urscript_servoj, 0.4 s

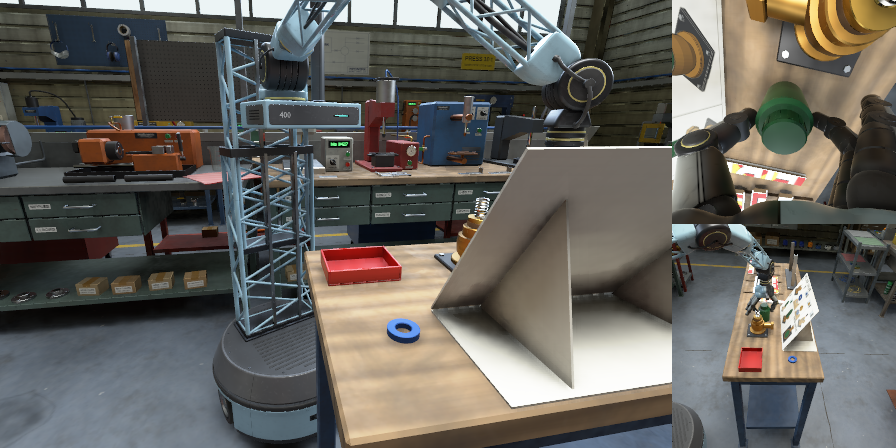R joints 10 68 40 78 -50 52 -121, 834 174 70, 0 0 -100, -96 28 -1, 69, tips 0 -47 173, 30 106 171, 0 46 176, -30 102 174. Torso joints 673. Camera 1103 -518 287, -78 55 -29, 57 82 0
servoj([0.1824, 1.1861, 0.6994, 1.3658, -0.8702, 0.9042, -2.1099])
rq_move(139)
set_thumb([0.000, -0.047, 0.173])
set_index([0.030, 0.106, 0.171])
set_middle([0.000, 0.046, 0.176])
set_ring([-0.030, 0.102, 0.174])
set_torso([0.673])

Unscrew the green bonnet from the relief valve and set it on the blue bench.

servoj([0.1910, 1.1557, 0.7116, 1.3782, -0.8545, 0.9236, -2.1161])
rq_move(123)
set_thumb([0.000, -0.053, 0.177])
set_index([0.030, 0.116, 0.164])
set_middle([0.000, 0.050, 0.179])
set_ring([-0.030, 0.112, 0.168])
